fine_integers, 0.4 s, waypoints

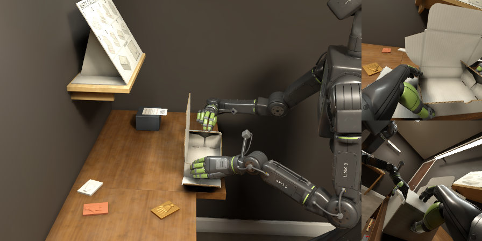R 504 -88 896, -4 80 -60, -3 60 80, 66, tips 16 2 125, 24 83 126, 6 82 125, -10 40 64, -21 39 58. L 451 107 856, 40 -64 -65, -90 -42 -13, 96, tips 16 10 122, 23 -99 126, 4 -106 125, -12 -107 122, -28 -105 102. Base. Camera 205 1295 1593, 26 -87 -42, -95 -30 3
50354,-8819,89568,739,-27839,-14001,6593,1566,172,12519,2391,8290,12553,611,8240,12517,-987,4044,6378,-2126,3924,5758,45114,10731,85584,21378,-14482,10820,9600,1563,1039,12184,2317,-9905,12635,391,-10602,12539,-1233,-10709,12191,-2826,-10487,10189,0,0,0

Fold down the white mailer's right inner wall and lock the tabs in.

50456,-8443,88546,777,-28830,-11938,4649,1478,813,12517,2392,8075,12553,616,7962,12517,-991,4096,6298,-2112,3918,5689,44936,10382,84712,21243,-14332,10441,8308,1613,819,12277,520,-9233,12537,1381,-9429,12726,-1229,-10790,12141,-2857,-10581,10155,-6,10,3
